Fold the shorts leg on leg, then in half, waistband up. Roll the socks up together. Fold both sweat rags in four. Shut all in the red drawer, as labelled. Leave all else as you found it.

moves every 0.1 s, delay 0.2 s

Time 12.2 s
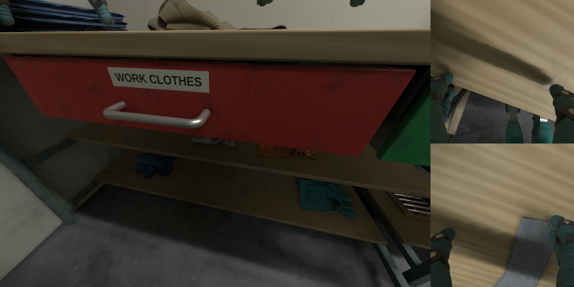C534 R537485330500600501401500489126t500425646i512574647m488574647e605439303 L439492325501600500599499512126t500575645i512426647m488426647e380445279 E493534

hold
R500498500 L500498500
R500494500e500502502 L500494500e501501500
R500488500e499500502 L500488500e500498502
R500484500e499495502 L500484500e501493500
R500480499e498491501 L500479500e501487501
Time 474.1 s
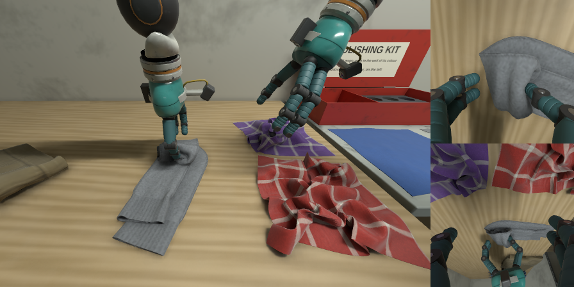C534 R529528319453588500499499400125t500428646i512571646m488571647e606495267 L480549322499598522505522403061t500539646i512461647m488461647e432441282 E500533

L500497497511500500500
L500498496511500500500
R500498500501500500500 L501496497511501500500
L501498496510501500500
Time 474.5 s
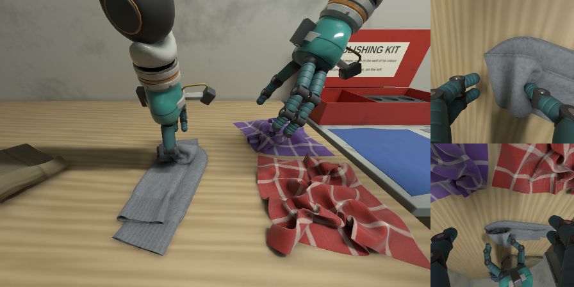C534 R529528319453588500499499400125t500428646i512571646m488571647e606495267 L480548321498593537504537407061t500539646i512461647m488461647e433439282 E500533

L500499497506500500500
hold
hold
hold
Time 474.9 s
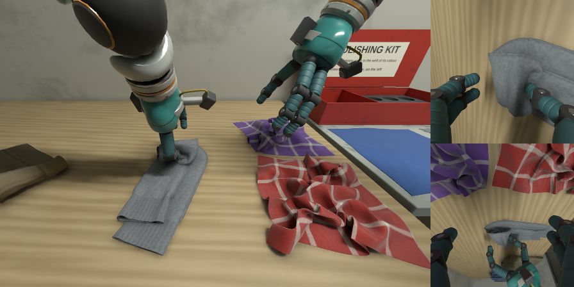C534 R529528319453588500499500400125t500428646i512571646m488571647e606495267 L480547320498587549503549413061t500539646i512461647m488461647e433439282 E500533

L500502499t500491500i500508500m500508500
L500503498498500500500t500488500i500512500m500512500
L500503497497500500500t500488500i500512500m500512500
L501502497497500500500t500489500i500512500m500512500
L501503497496500500500t500495499i500503499m500503499
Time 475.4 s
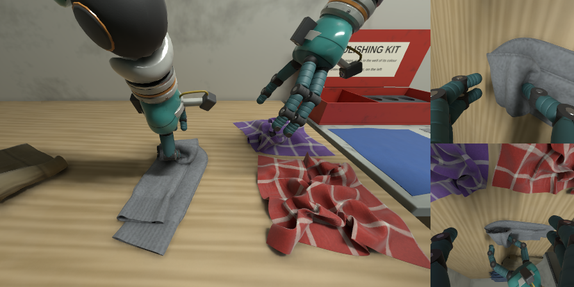C534 R529528319453588500499500400125t500428646i512571646m488571647e606495267 L480548319498587548503548413049t500533646i512467647m488467647e433439282 E500533

L500503498495501500500t500496500i500503500m500503500
L499503499494500500500t500496499i500503499m500503499
L499503499492500500500t500492498i500507499m500507499
L500503498491500500500t500498500i500501500m500501500
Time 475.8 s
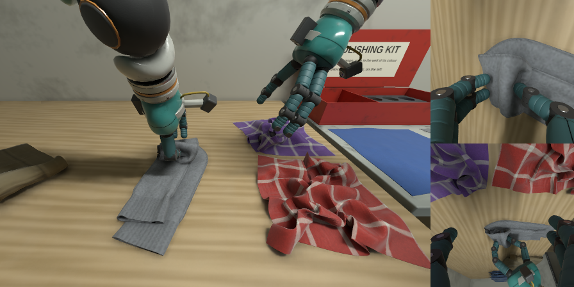C534 R529528319453588500499500400125t500428646i512571646m488571647e606495267 L480549318499590543503543410031t500524646i512476646m488475646e433439282 E500533

L500503498491500500500t500495498i500503499m500504499
L500503499491500500500t500503501i500499501m500500501e502501500
L500503499492500500500
L500502499495500500500m500499501
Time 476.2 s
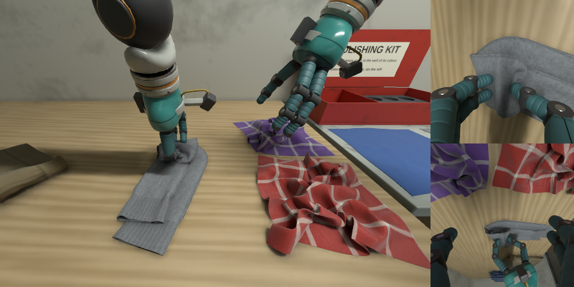C534 R529528319453588500499500400125t500428646i512571646m488571647e606495266 L480550317498595532503532405023t500519645i512479646m488479646e433439282 E500533

hold
Lt500501500
hold
hold
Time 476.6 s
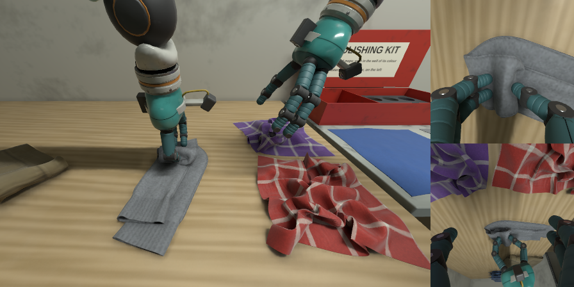C533 R527526325453588500499500400125t500428646i512571646m488571647e605493273 L479549323499597524503524403025t500521645i512479647m488479647e432438288 E500533

Lt500496500i500505500m500505500
hold
Lt500495500i500506500m500506500
Lt500495500i500506500m500506500
Lt500495500i500506500m500506500
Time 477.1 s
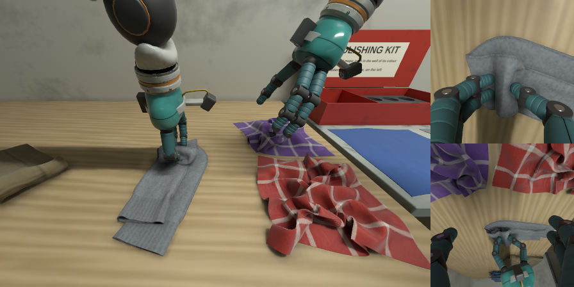C533 R527526325453588500500500400125t500428646i512571646m488571647e605493273 L479549323499597524503524403018t500518645i512483647m488483647e432438288 E500533

Lt500495500i500506500m500506500
Lt500495500i500506499m500506499
Lt500495500i500506499m500506499
Lt500495500i500506500m500506500
